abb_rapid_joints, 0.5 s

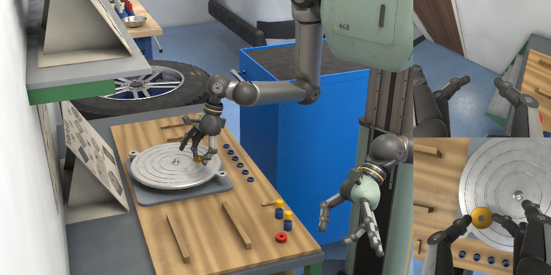R joints -9 2 4 118 48 -90 47, 445 -337 112, 33 -6 -94, -14 -99 1, 36, tips 0 -28 145, 23 78 145, 0 25 146, -23 80 145. L joints -18 18 -11 124 10 -51 104, 527 244 177, 80 2 -59, 3 -100 0, 44, tips 0 32 145, 23 -103 129, 0 -30 146, -23 -103 129. Torso joints 865. Base. Camera 1357 813 916, -57 -69 -45, -76 65 -4
T_ROB_R: MoveAbsJ [-8.9,2.0,3.8,118.3,47.8,-90.5,47.3], vmax, fine, tool0;
T_ROB_R: g_MoveTo 35.9;
T_ROB_R: Set_thumb [0.0,-28.5,144.5];
T_ROB_R: Set_index [23.0,78.1,144.8];
T_ROB_R: Set_middle [0.0,25.2,146.0];
T_ROB_R: Set_ring [-23.0,79.9,144.5];
T_ROB_L: MoveAbsJ [-18.2,18.2,-11.0,123.9,9.6,-51.1,104.1], vmax, fine, tool0;
T_ROB_L: g_MoveTo 43.9;
T_ROB_L: Set_thumb [0.0,31.5,144.6];
T_ROB_L: Set_index [23.0,-102.6,129.2];
T_ROB_L: Set_middle [0.0,-30.1,146.1];
T_ROB_L: Set_ring [-23.0,-102.6,129.2];
Set_torso [865.4];
Set_base [0.0,0.0,0.0];

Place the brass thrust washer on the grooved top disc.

T_ROB_R: MoveAbsJ [1.2,-0.5,18.8,107.4,46.0,-88.9,41.0], vmax, fine, tool0;
T_ROB_R: g_MoveTo 21.3;
T_ROB_R: Set_thumb [0.0,-14.9,140.7];
T_ROB_R: Set_index [23.0,77.7,145.0];
T_ROB_R: Set_middle [0.0,6.8,139.7];
T_ROB_R: Set_ring [-23.0,79.9,144.6];
T_ROB_L: MoveAbsJ [-18.3,18.2,-11.0,124.0,9.6,-51.0,104.1], vmax, fine, tool0;
T_ROB_L: g_MoveTo 44.6;
T_ROB_L: Set_index [23.0,-102.5,129.3];
T_ROB_L: Set_middle [0.0,-30.3,146.1];
T_ROB_L: Set_ring [-23.0,-102.5,129.3];
Set_base [0.0,0.1,0.0];
